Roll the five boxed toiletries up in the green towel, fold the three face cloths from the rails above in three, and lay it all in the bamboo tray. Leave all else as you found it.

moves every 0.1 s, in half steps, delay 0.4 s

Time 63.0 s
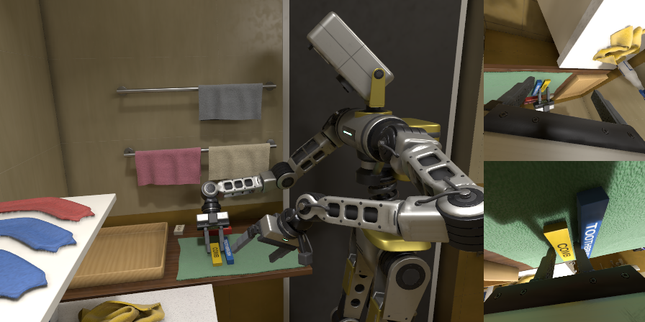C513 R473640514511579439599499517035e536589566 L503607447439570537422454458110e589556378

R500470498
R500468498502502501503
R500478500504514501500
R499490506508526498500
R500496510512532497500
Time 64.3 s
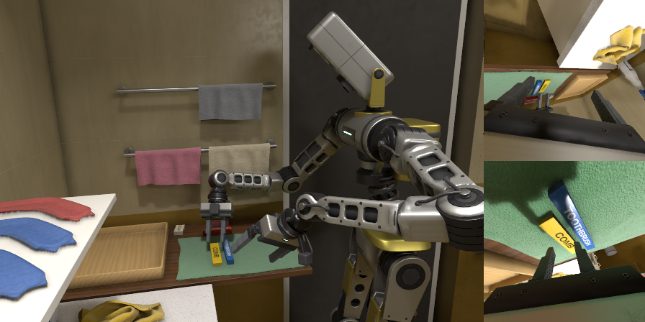C513 R473632517493586449598498483040e543595571 L503607447439570537422454458110e589556378

R501500529512532497500
R501500529512532497500
R500502527510534498500
R499502529508534498500
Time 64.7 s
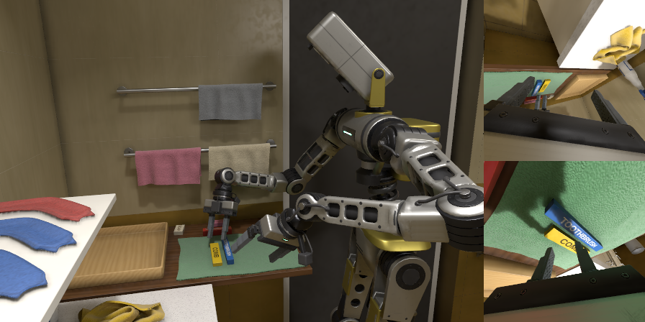C513 R473632523484590459591498459041e547598574 L503607447439570537422454458110e589556378

R497502532508534498500e511508495
R498502533508534498500
R500502533508534498500
R497502538508534498500
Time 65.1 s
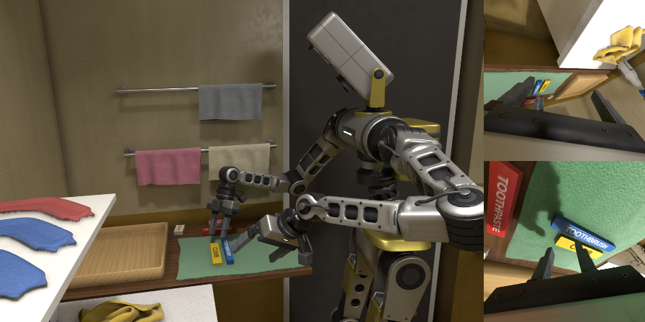C513 R473632529477593472579501438041e549599575 L503607447439570537422454458110e589556378

R497502540508532498500
R498504542508532498500
R498504542508534500500
R498504544508534498500
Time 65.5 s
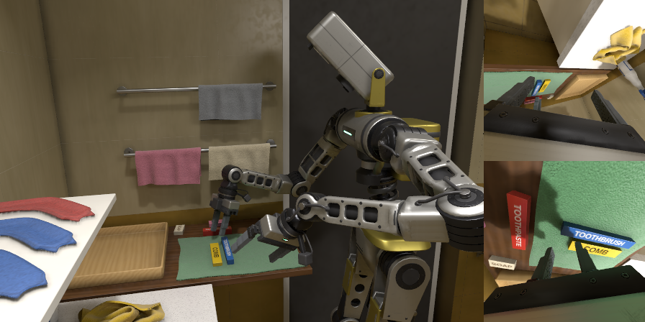C513 R473632537472595485558504419041e551601575 L503607447439570537422454458110e589556378

R496504544508534498500
R496504542508530498500
R498502535506526499500
R498502527504520501500
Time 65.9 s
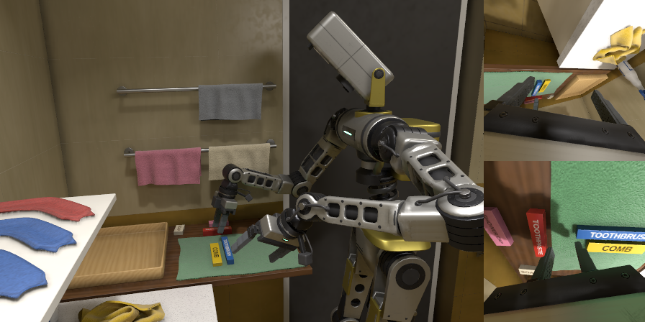C513 R473633545471595496539508408041e552601575 L503607447439570537422454458110e589556378

R498502519504514501500
hold
R499500502
hold
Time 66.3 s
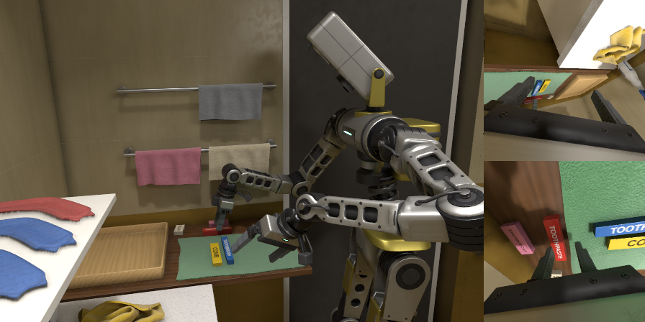C513 R472634555472596508516513402041e552601575 L503607447439570537422454458110e589556378

hold
R500504500
R498510500500500498500
R499516502
R497518503
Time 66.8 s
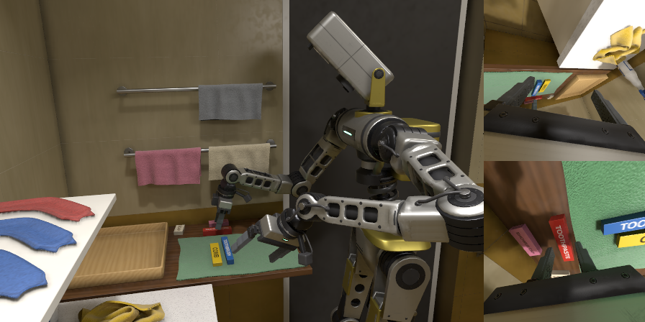C513 R472634556472596510512514402041e552601575 L503607447439570537422454458110e589556378

R497520503
R497516503
R496512501
R499510502
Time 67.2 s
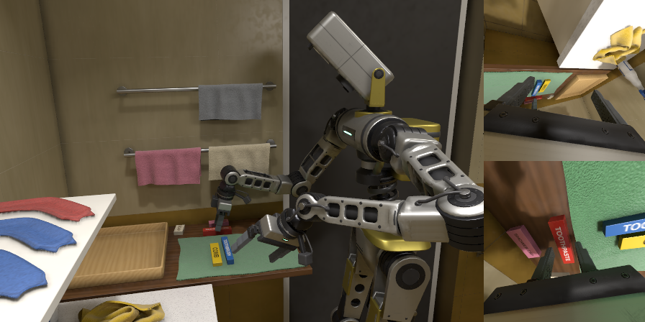C513 R471637557473596510512514402041e552601575 L503607447439570537422454458110e589556378

hold
hold
hold
R500500500500500500495
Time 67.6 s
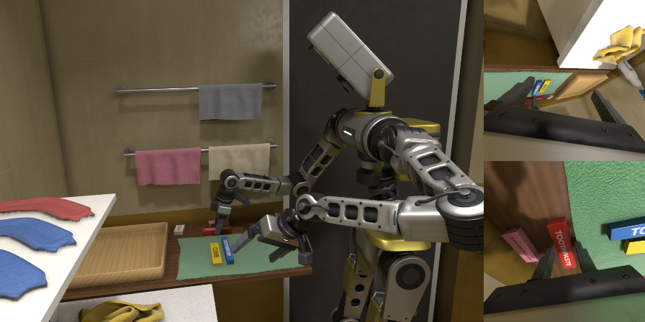C513 R471640557473596510512514402041e552601575 L503607447439570537422454458110e589556378

hold
R500500500500500500495
hold
R500500500500500500495
hold
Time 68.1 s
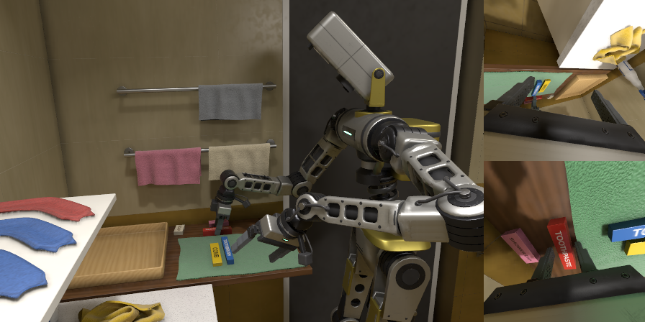C513 R471640557473596510512514402036e552601575 L503607447439570537422454458110e589556378

R500502500500500500495
hold
R500500500500500500495
hold
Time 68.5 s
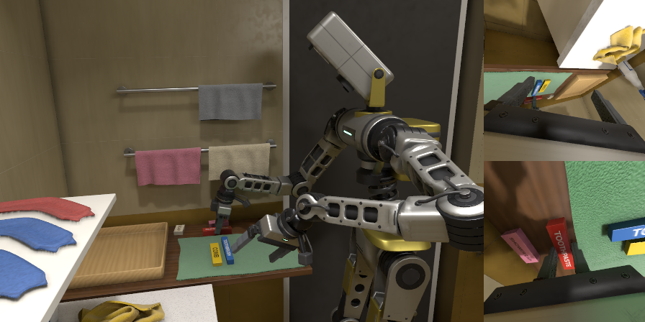C513 R471640557473596510512514402026e552601575 L503607447439570537422454458110e589556378

hold
R500488498
R499474496
R498464492500500500504
R500464490500496500500
R500474484498484499500
R501484479495474497500
R502490473493468497500
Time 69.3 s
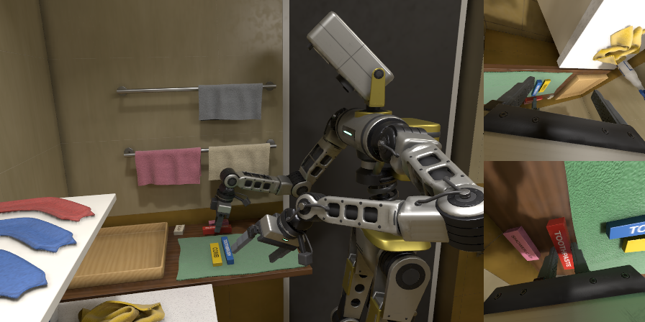C513 R471637557473596510512514402026e552601575 L503607447439570537422454458110e589556378

R503490468493466497500
R504492464495466497500
R505494462495466497500
R505496462493466497500
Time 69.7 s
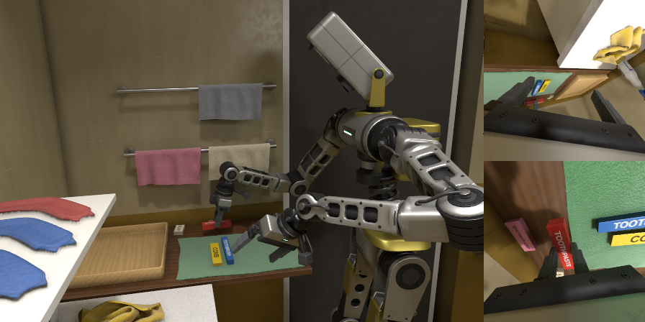C513 R471632554473596506522512403026e550600575 L503607447439570537422454458110e589556378

R505496462493466497500
R504496464493468497500
R504496464495468497500
R505498468495466497500
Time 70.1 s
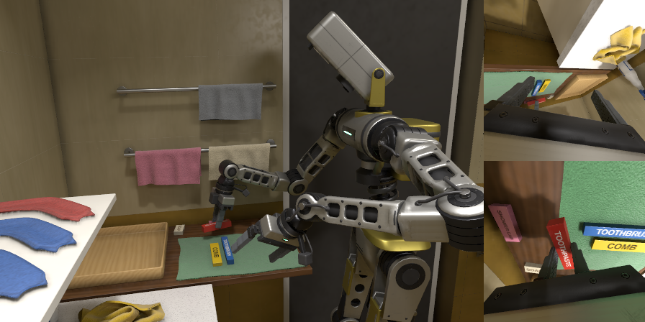C513 R472630545475597494549507413026e548598575 L503607447439570537422454458110e589556378

R503498470495466497500
R500500475495466497500
R500500475498466499500
R498500476500466500500
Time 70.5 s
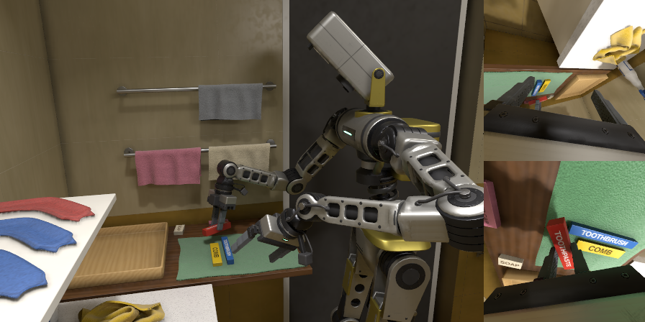C513 R472629537480597484569502427026e546597574 L503607447439570537422454458110e589556378

R498500476500466500500
R496500476500466500500
R498502476500466500500
R496502476500468502500
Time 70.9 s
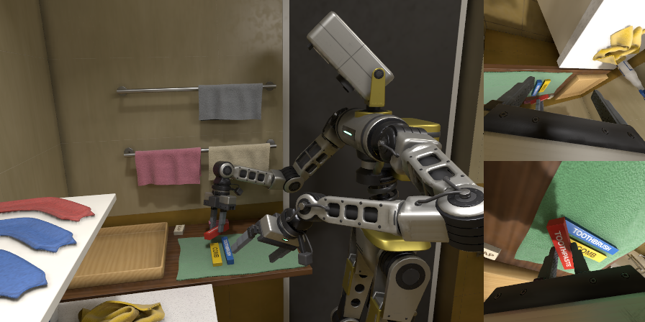C513 R473629533486597478583500444026e544595573 L503607447439570537422454458110e589556378

R497502478500468502500
R497502480500466500500
R498502484500466500500
R497502486500466500500
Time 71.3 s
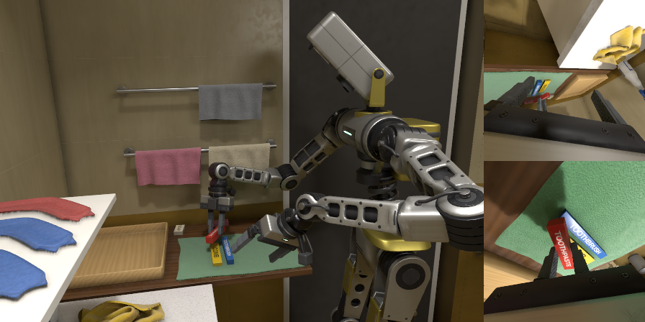C513 R472630527493597475595500470026e539591571 L503607447439570537422454458110e589556378

R497502488500466500500
R500504492500468500500
R501506496500472500500
R501512498500482500500
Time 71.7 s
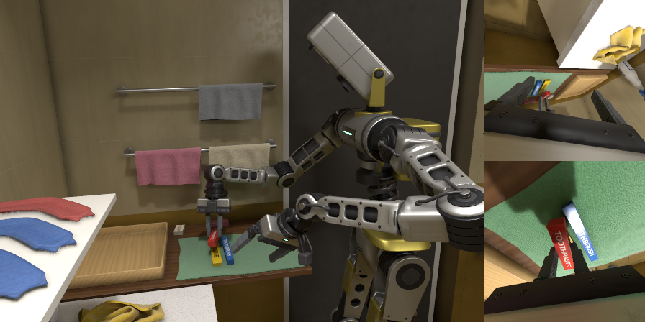C513 R472630523498597474600500492026e537589569 L503607447439570537422454458110e589556378

R500516500
R500516502
R500512500
R500506500
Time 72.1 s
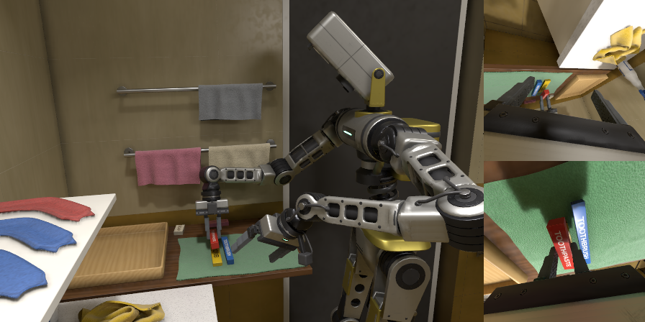C513 R471631521505597475598500517026e534585566 L503607447439570537422454458110e589556378

hold
hold
R500504500
R500506500
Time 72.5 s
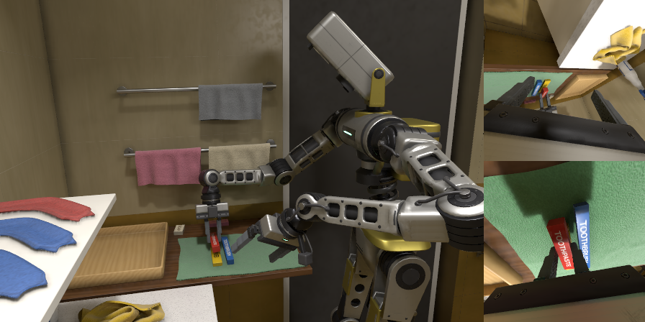C513 R471634521505597475598500518026e534586566 L503607447439570537422454458110e589556378

R500508502
R500508502
R500508502
R502508500
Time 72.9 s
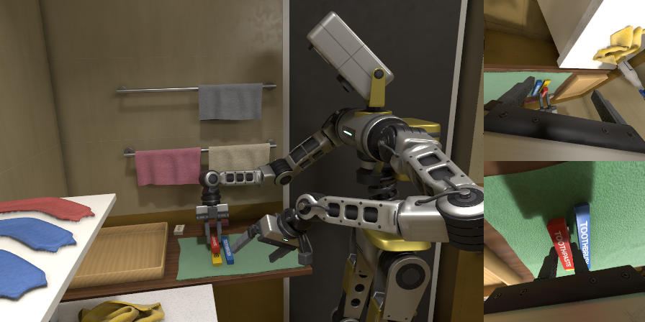C513 R471635521505597475598500518026e534586566 L503607447439570537422454458110e589556378

R502506500
hold
hold
R500504500498500499513
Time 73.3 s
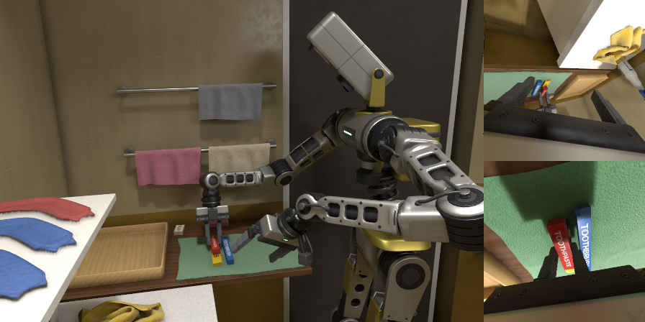C513 R472636521505597475598500518026e534586566 L503607447439570537422454458110e589556378

hold
R500500500500500500500
hold
hold
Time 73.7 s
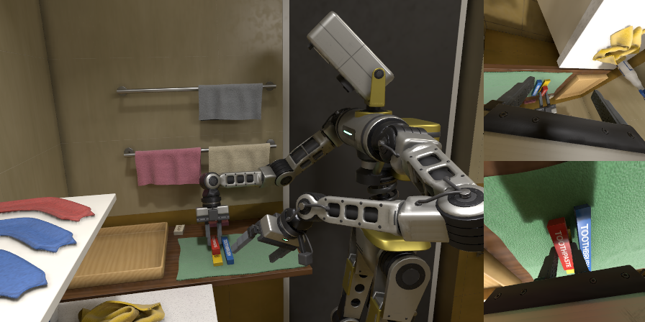C513 R472637521505597475598500518027e534586566 L503607447439570537422454458110e589556378

hold
R500490500
R500478500
R500470500
